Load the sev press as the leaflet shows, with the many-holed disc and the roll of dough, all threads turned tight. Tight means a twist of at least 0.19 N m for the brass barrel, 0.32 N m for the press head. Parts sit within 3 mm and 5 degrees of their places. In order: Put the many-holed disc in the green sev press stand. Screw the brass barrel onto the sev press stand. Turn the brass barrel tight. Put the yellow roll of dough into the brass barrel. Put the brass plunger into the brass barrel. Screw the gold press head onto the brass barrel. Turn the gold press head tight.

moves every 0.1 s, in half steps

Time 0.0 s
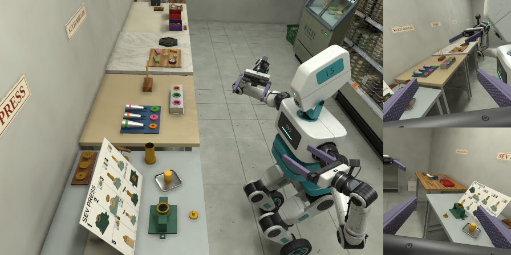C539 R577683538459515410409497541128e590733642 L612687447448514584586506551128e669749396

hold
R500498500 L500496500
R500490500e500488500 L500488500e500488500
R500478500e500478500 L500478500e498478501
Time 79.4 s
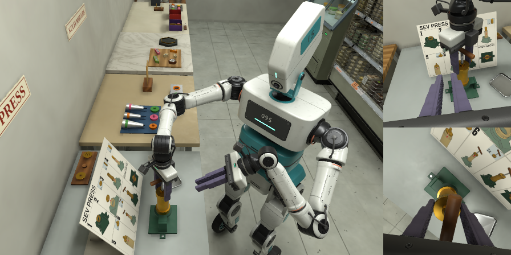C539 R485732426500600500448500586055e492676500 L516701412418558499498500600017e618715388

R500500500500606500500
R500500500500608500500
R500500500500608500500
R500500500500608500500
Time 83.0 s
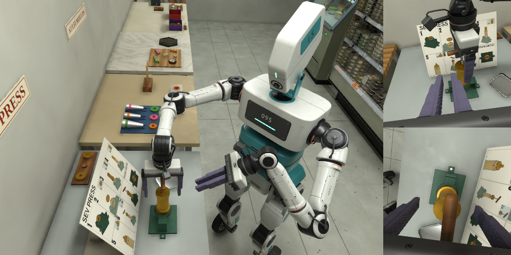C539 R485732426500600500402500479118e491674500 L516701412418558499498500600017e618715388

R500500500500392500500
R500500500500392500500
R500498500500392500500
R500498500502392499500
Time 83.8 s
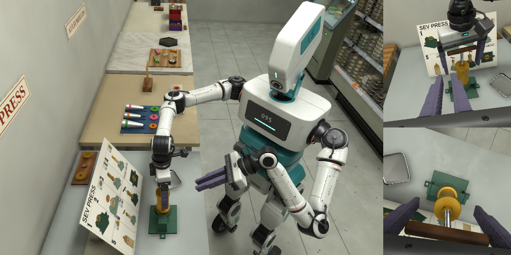C539 R484732426500600500530500405118e491673500 L516701412418558499498500600017e618715388

R500500500500392500500
R500500500500392500500
R500500500500392500500
R500500500500400500500
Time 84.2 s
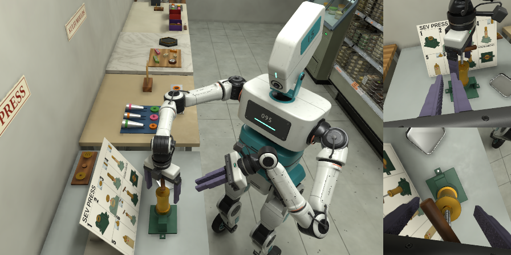C539 R484732426500600500591500457118e491672500 L516701412418558499498500600017e618715388

R500500500500438500500
hold
hold
hold
R500500500500500500460
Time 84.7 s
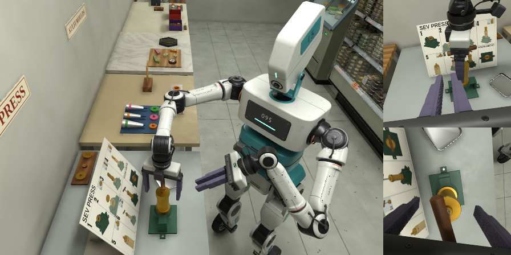C539 R484732426500600501597500474118e491672500 L516701412418558499498500600017e618715388

R500500500500500500460
R500500500500500500460
hold
R500500500500500500460
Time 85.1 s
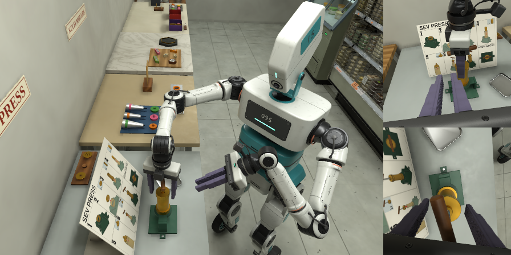C539 R484732426500600501597500474078e491672500 L516701412418558499498500600017e618715388

R500500500500500500460
R500500500500500500460
R500500500500500500460
R500500500500500500460
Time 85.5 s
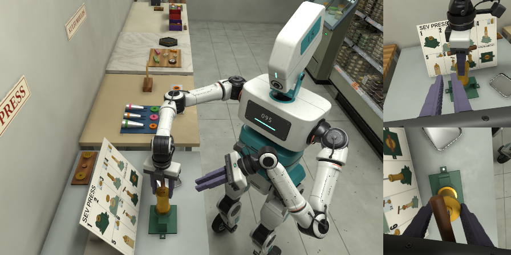C539 R485732426500600501597500474055e491672500 L516701412418558499498500600017e618715388

R500500500500500500490
R500500500500524500490
R500500500500564500490
R500500500500590500500
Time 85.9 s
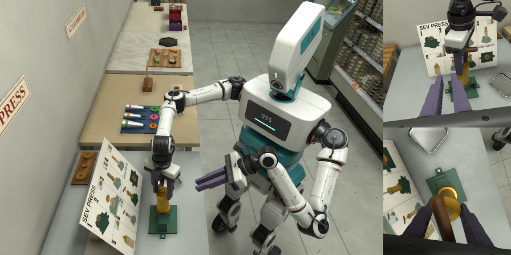C539 R485732426500600500584500445055e491672500 L516701412418558499498500600017e618715388

R500500500500598500500
R500500500500600500500
R500500500500600500500
R500500500500600500500
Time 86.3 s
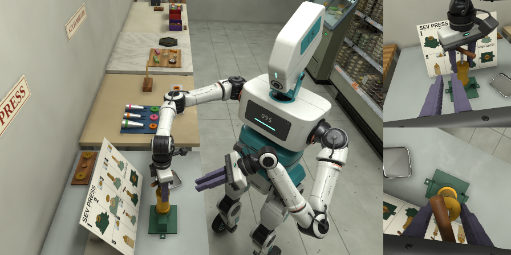C539 R485732426501600500523500403055e491673500 L516701412418558499498500600017e618715388

R500500500500600500500
R498500501500600500500
R498500501500600500500
R498500501500600500500
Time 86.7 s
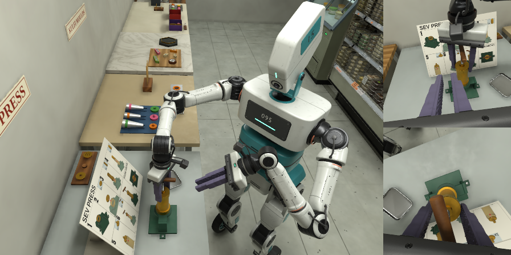C539 R485732426500600500449500414055e491673500 L516701412418558499498500600017e618715388

R498500501500600500500
R498500501500600500500
R498500501500600500500
R498500501500600500500
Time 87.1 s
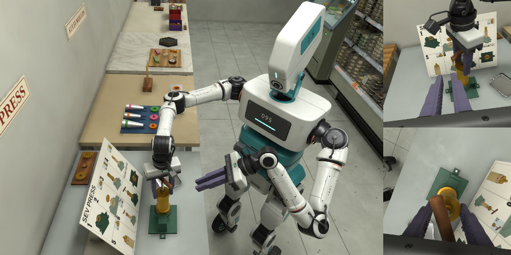C539 R485733425500600500406500465055e491674500 L516701412418558499498500600017e618715388

R498500501500600500500
R500500500500600500500
R500500500500600500500
R500500500500578500500
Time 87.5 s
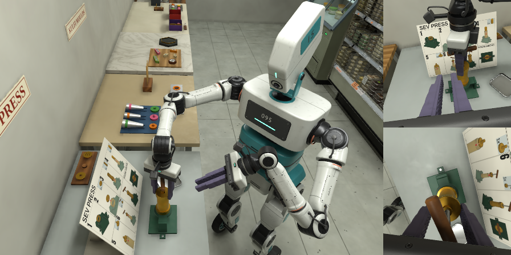C539 R485733426500600500410500544055e491674500 L516701412418558499498500600017e618715388

R500500500500540500500
hold
hold
R500500500500506500540
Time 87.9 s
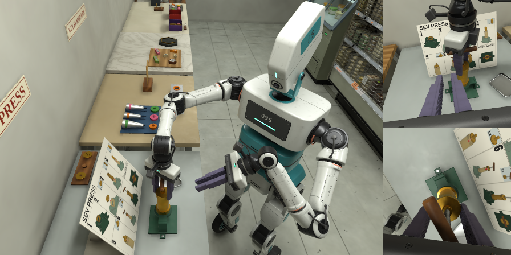C539 R485733426500600500414500551054e491674500 L516701412418558499498500600017e618715388

R500500500500506500540
R500500500500506500540
R500500500500504500540
R500500500500502500520
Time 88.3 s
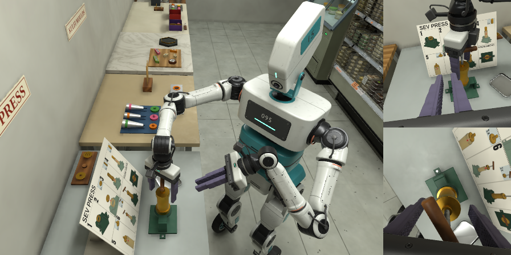C539 R484733426500600500415500553094e491674500 L516701412418558499498500600017e618715388

hold
hold
hold
R500496500
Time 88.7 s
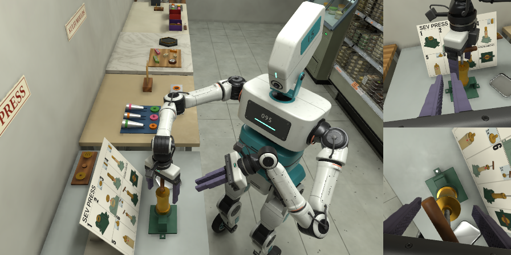C539 R484733426500600500416500554110e491674500 L516701412418558499498500600017e618715388

R500482500
R500466500498500501500
R498454507490496503500
R494448515481492505500e474494554
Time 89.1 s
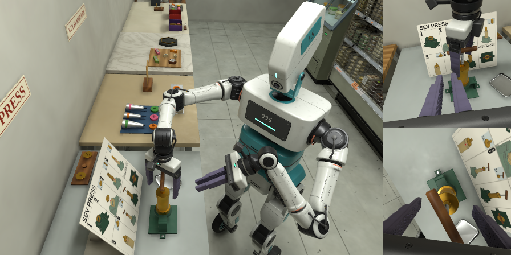C539 R484725427498600494414501552110e490672502 L516701412418558499498500600017e618715388

R489450524475490507500e471502575
R488454530471488508500
R489456534469488509500
R488458536470488511500
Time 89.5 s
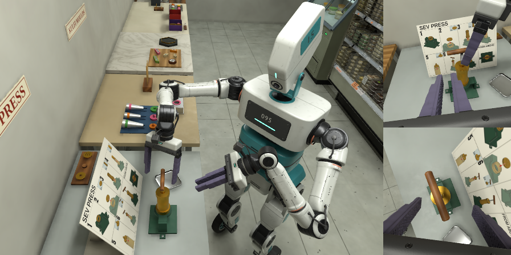C539 R481714434492595471410505543110e484672522 L516701412418558499499500600017e618715387

R489460537473488511500
R489460537472488513500
R487460538472488513500
R487460538472488513500
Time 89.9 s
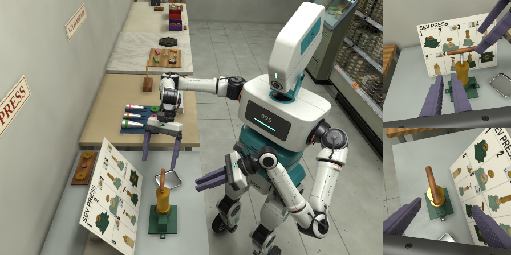C539 R479706441487587453406505535110e484674543 L516701412418558499499500600017e618715387

R487460538472490513500
R487464538473490514500
R489474534477492513500
R493484529482494509500
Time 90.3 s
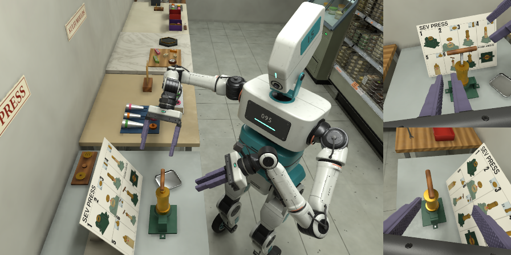C539 R476698450482572434404500527110e489675564 L516701412418558499499500600017e618715387

R495492517
hold
R500500497500500500500
hold
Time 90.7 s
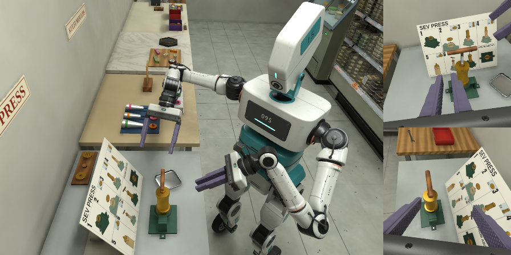C539 R476697451482571432403500526110e491675568 L516701412418558499498500600017e618715387

R500502500
hold
hold
hold
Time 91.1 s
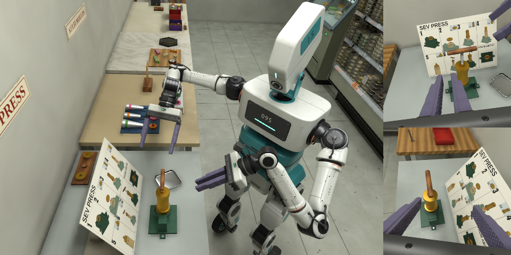C539 R476698451482571432403500526110e491675568 L516701412418558499498500600017e618715387

hold
hold
hold
hold
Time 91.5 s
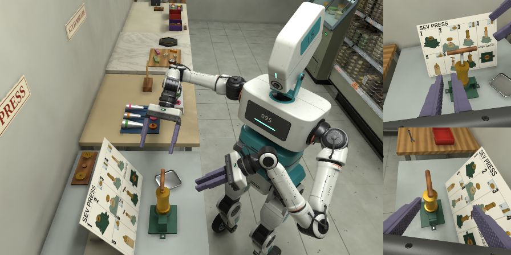C539 R476698451482571432403500526110e491675568 L516701412418558499498500600017e618715387

hold
hold
hold
hold
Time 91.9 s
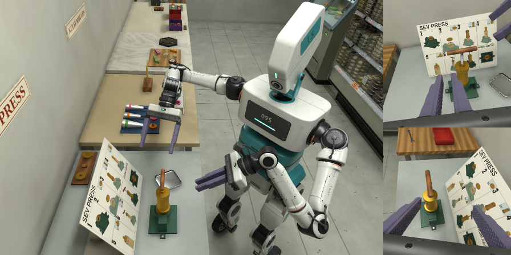C539 R476698451482571432403500526110e491675568 L516701412418558499498500600017e618715387

done
